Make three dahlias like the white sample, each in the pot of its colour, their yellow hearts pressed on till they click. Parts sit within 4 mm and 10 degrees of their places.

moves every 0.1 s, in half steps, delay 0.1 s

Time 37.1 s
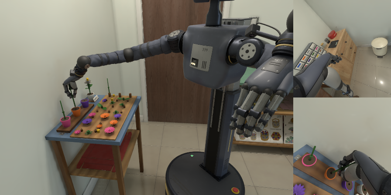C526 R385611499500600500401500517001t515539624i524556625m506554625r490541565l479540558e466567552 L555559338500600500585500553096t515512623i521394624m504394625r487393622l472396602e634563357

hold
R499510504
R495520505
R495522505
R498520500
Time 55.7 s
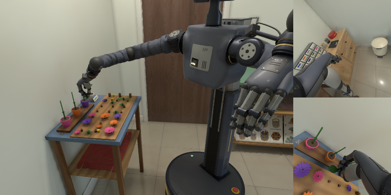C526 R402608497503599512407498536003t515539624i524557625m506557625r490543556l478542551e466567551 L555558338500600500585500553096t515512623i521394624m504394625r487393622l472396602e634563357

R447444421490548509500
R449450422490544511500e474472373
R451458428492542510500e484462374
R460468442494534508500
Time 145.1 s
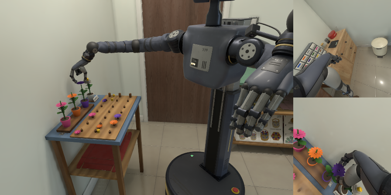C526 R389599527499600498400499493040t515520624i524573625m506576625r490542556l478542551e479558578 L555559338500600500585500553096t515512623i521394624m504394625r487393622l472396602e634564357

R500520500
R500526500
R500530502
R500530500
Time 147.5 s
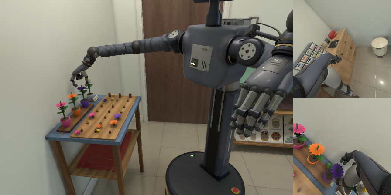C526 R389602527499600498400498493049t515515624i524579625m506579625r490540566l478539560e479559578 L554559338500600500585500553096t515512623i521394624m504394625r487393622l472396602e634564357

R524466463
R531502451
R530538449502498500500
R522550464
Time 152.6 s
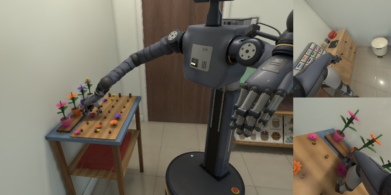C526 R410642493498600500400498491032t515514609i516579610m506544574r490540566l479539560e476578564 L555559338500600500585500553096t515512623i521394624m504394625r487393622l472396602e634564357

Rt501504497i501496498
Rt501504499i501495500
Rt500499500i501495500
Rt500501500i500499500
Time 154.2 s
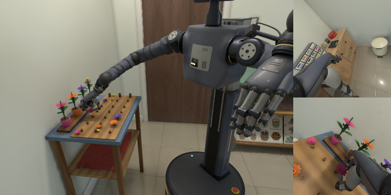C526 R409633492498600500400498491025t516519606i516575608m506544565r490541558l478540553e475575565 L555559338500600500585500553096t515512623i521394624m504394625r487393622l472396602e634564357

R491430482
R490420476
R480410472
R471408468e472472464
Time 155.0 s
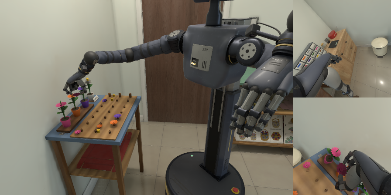C526 R393601481499600500400499491025t516520606i516575608m506544565r490542558l478541552e465567548 L555559338500600500585500553096t515512623i521394624m504394625r487393622l472396602e634564357

R427484480
R447492487
R472496495
R492500500
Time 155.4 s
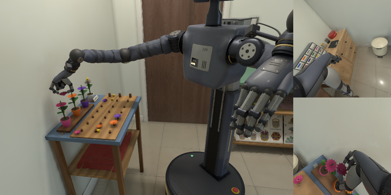C526 R382599477499600500400499491025t516520606i516575608m506544565r490542558l478541552e462565538 L555559338500600500585500553096t515512623i521394624m504394625r487393622l472396602e634564357

hold
hold
hold
hold
R500500500
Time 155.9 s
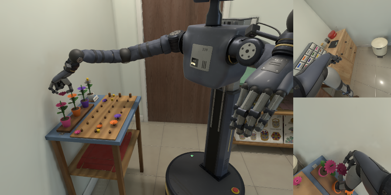C526 R382599477498600500400498491025t516520606i516575608m506544565r490542558l478541552e462565538 L555559338500600500585500553096t515512623i521394624m504394625r487393622l472396602e634564357

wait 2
R498502490498502500500
R495504481497504503500
R493504471495504505500
R494508467495506505500
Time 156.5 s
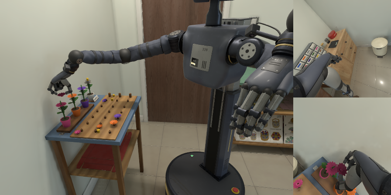C526 R380599473496600498400496493025t516520606i516575608m506544565r490542558l478541552e462565535 L555559338500600500585500553096t515512623i521394624m504394625r487393622l472396602e634564357

R495512474497506503500
R497514486499502502500
R497514497
R500516500
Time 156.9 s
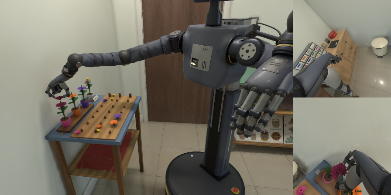C526 R379602470494600496400494496025t516520606i516575608m506544565r490542558l478541552e462567532 L555559338500600500585500553096t515512623i521394624m504394625r487393622l472396602e634564357

R500516502
R500518500
R499524502
R499528502
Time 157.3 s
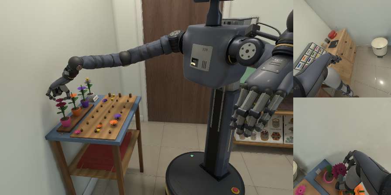C526 R379606470494600496400494496025t516520606i516575608m506544565r490542558l478541552e462569532 L555559338500600500585500553096t515512623i521394624m504394625r487393622l472396602e634564357

R499520502
hold
hold
hold
Rt500502500i500498499
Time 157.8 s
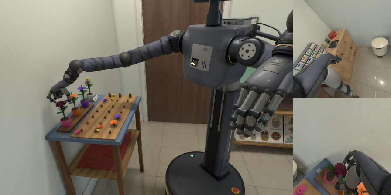C526 R379609470494600496400494496025t516520606i516575608m506544565r490542558l478541552e462570532 L555559338500600500585500553096t515512623i521394624m504394625r487393622l472396602e634564357

Rt499500500i500499500
Rt499499500i500502500
Rt499497501i500503500
Rt500496502i499505501
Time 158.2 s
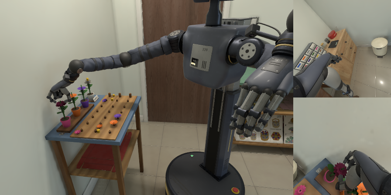C526 R379609470494600496400494496027t515518607i516576608m506544565r490542558l478541552e462570532 L555559338500600500585500553096t515512623i521394624m504394625r487393622l472396602e634564357

Rm500500504r500500502l500500502
Rt500498501m500500506l500500503
Rm500500506r500497504l500499503
Rt500499500m500500505r500498504l500500503
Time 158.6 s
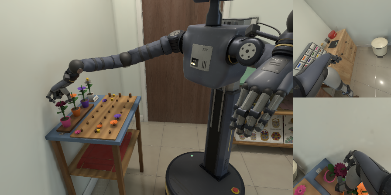C526 R379609470494600496400494496032t515515608i515580609m506544571r490541560l478541555e462570532 L555559338500600500585500553096t515512623i521394624m504394625r487393622l472396602e634564357

Rr499500503l501498503
Rm500500502r499501503l501499503
Rr500500502
Rr500500502
R502486500r500499501l500500501e497488505
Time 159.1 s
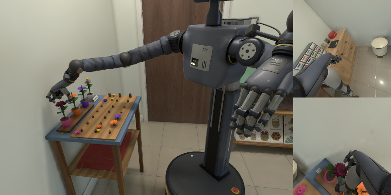C526 R379609470494600496400494496032t515514608i515580609m506544574r490541565l479539559e462570532 L555559338500600500585500553096t515512623i521394624m504394625r487393622l472396602e634564357

R504460499
R522448498t500499502i500501502
R552456495
R581476494500500498500t500499501
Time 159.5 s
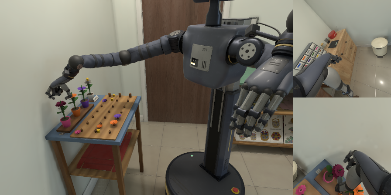C526 R383601470494600496400494496033t515514609i515581610m506544574r490540566l478539560e462567536 L554559338500600500585500553096t515512623i521394624m504394625r487393622l472396602e634564357

R601492493501498498500
R610512495
R608534495503498495500e515518542
R605550498503498495500
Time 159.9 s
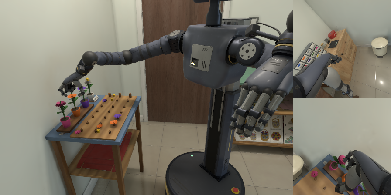C526 R404601469494600497400494495034t515513610i515581611m506544574r490540566l478539560e465570545 L555559338500600500585500553096t515512623i521394624m504394625r487393622l472396602e634564357

R599560501503498495500
R598566502
R595568500501498496500
R593566501501496496500
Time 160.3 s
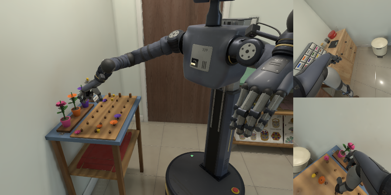C526 R425614469496600498400496493034t515513610i515581611m506544574r490540566l478539560e469577551 L555559338500600500585500553096t515512623i521394624m504394625r487393622l472396602e634564357

R589564502503496497500
R577554501e514522507
R558540500
R535524499
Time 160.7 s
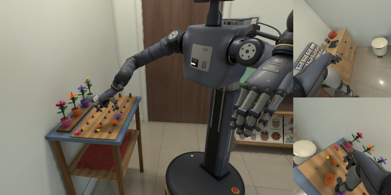C526 R443626469497600499400497491034t515513610i515581611m506544574r490540566l478539560e472582553 L555558338500600500585500553096t515512623i521394624m504394625r487393622l472396602e634564357

R515510500
hold
R500500500
hold
hold
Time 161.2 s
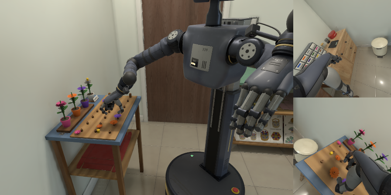C526 R446628469498600500400498491034t515513610i515581611m506544574r490540566l478539560e473583553 L555559338500600500585500553096t515512623i521394624m504394625r487393622l472396602e634564357

R500522500500498498500
R500544500
R500550502
R500542500
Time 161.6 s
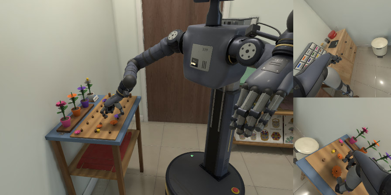C526 R446635469499600500400499490034t515513610i515581611m506544574r490540566l478539560e474585553 L555559338500600500585500553096t515512623i521394624m504394625r487393622l472396602e634564357

R500538500
R500534500
R499520502
hold
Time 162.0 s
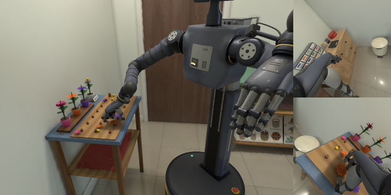C526 R446642469499600500400499490034t515513610i515581611m506544574r490540566l478539560e476588553 L555559338500600500585500553096t515512623i521394624m504394625r487393622l472396602e634564357

R500500500
Rt501504497i501496497
Rt501505497i501495497
hold
Rt500503499i500497499
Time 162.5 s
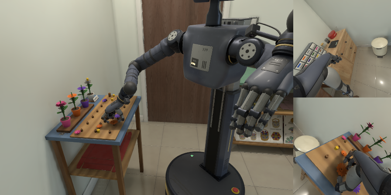C526 R446642469499600499400499490028t516517607i516577608m506544574r490540566l478539560e476588553 L555559338500600500585500553096t515512623i521394624m504394625r487393622l472396602e634564357

Rt500505499i500495499
hold
Rt500501500i500499500
Rt500502499i500497499m500500497r500501498l501500498
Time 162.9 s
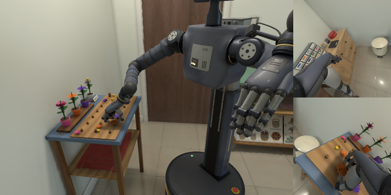C526 R446642469499600499400499490025t516519607i516574608m506544574r490540566l478539560e476588553 L555559338500600500585500553096t515512623i521394624m504394625r487393622l472396602e634564357

Rr500500497
Rt500503499i500496499m500500497r500500497l501500497
Rm500500497r500500497
Rm500500497r500500497l500500498
Rm500500497r500500497l500500498
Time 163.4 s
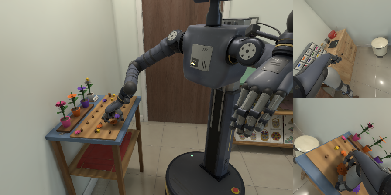C526 R446642469499600499400499490025t516519606i516574608m506544569r490540562l479539556e476588553 L555559338500600500585500553096t515512623i521394624m504394625r487393622l472396602e634564357

R500500500
R500492500m500500497r500501498l500501498
R500482500
R499468502
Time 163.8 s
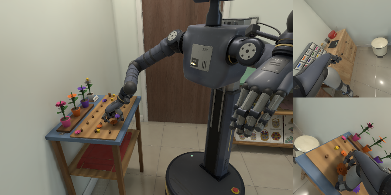C526 R446641469499600499400499490025t516519606i516574608m506544566r490540559l478540554e476588553 L555559338500600500585500553096t515512623i521394624m504394625r487393622l472396602e634564357

R495456503m500501500r500502499e486478503
R484450508
R472450513
R462442520
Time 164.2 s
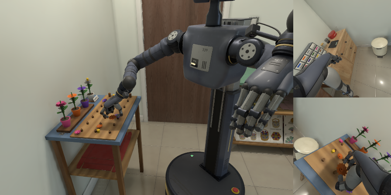C526 R444632470499600499400498490025t516519606i516574608m506545565r490542558l478540553e473583555 L555559338500600500585500553096t515512623i521394624m504394625r487393622l472396602e634564357

R455434524
R447426528
R444420531
R442416531
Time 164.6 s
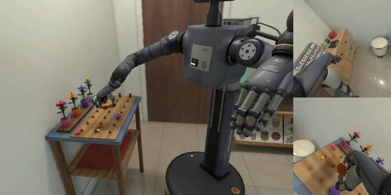C526 R434617476499600499400499490025t516519606i516574608m506545566r490542558l478540553e471574559 L555559338500600500585500553096t515512623i521394624m504394625r487393622l472396602e634564357

R442418531e491456513
R438424532e492460510
R431432536e494464510
R424446542
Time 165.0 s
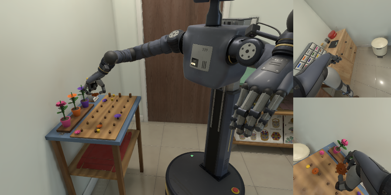C526 R420600483499600499400499490025t516520606i516574608m506545566r490542558l478540553e470566562 L555559338500600500585500553096t515512623i521394624m504394625r487393622l472396602e634564357

R417462546
R411484548
R409500548
R411512548
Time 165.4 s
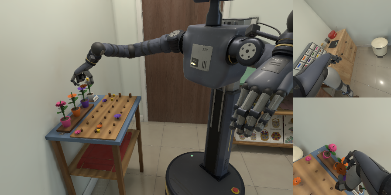C526 R402594492499600499400499490025t516520606i516574608m506545566r490542558l478540553e469563562 L555559338500600500585500553096t515512623i521394624m504394625r487393622l472396602e634564357

R416516544
R433514536
R455510526
R478506512
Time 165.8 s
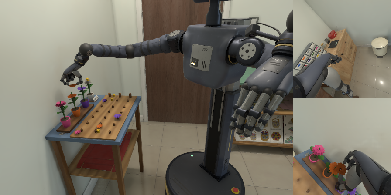C526 R386596501500600499400499490025t516520606i516574608m506545566r490542558l478540553e468563559 L554559338500600500585500553096t515512623i521394624m504394625r487393622l472396602e634564357

R493502504
hold
hold
hold
hold
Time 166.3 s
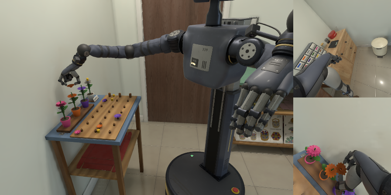C526 R384597502499600499400499490025t516520606i516574608m506545566r490542558l478540553e468564559 L555559338500600500585500553096t515512623i521394624m504394625r487393622l472396602e634564357

hold
R500504494500510502500
R501510487499518504500
R504516483498524507500
R504520483498526509500
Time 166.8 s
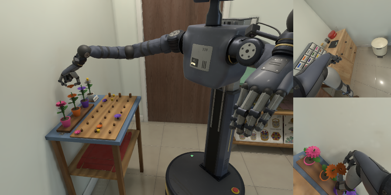C526 R384598501496600499400496499025t516520606i516574608m506545566r490542558l478540553e467565557 L555559338500600500585500553096t515512623i521394624m504394625r487393622l472396602e634564357

R503518487499516504500
R501516496
R500514500500502500500
R500516500e500498502
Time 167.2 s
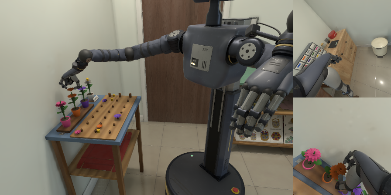C526 R384602498494600499401494509025t516520606i516574608m506545566r490542558l478540553e467567555 L555559338500600500585500553096t515512623i521394624m504394625r487393622l472396602e634564357

R500516500
R500516502
R501524504
R500526506
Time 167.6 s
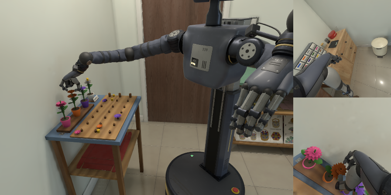C526 R384606498493600499401494510025t516520606i516574608m506545566r490542558l478540553e468568556 L555559338500600500585500553096t515512623i521394624m504394625r487393622l472396602e634564357

R499518504
hold
hold
hold
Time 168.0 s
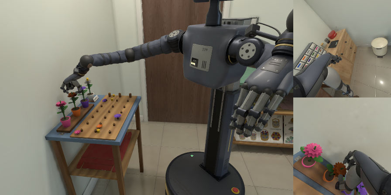C526 R384609499493600499401494510025t516520606i516574608m506545566r490542558l478540553e468568556 L555559338500600500585500553096t515512623i521394624m504394625r487393622l472396602e634564357

Rt500501500i500498499
Rt499500500i500499500
Rt499499500i500502500
Rt498497501i499503500
Rt500495502i499505501
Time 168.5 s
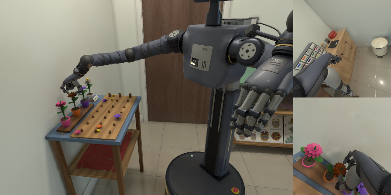C526 R384609499493600499401494510026t515519606i516575608m506545566r490542558l478540553e468568556 L555559338500600500585500553096t515512623i521394624m504394625r487393622l472396602e634564357

Rm500499504r500500502l500500502
Rm500500506l500500503
Rm500500506r500497504l500500503
Rm500500504r500498504l500500503
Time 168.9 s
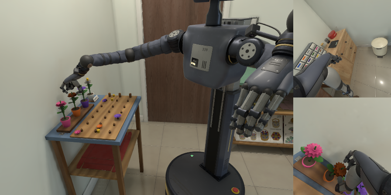C526 R384609499493600499401494510032t516514608i516579609m506544570r490542560l478540555e468568556 L555559338500600500585500553096t515512623i521394624m504394625r487393622l472396602e634564357

Rm500499503r499500503
Rr500501503
Rr500500502l500500501
hold
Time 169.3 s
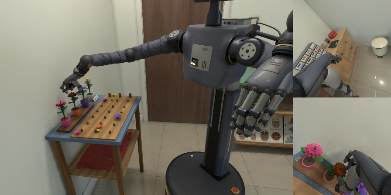C526 R384609499493600499401494510032t516514608i516579609m506543574r490541565l478540558e468568556 L555559338500600500585500553096t515512623i521394624m504394625r487393622l472396602e634564357

R502486500r500499501l501499501
R502462500
R520450497500498500500t500499501i500501502
R552458493500496500500
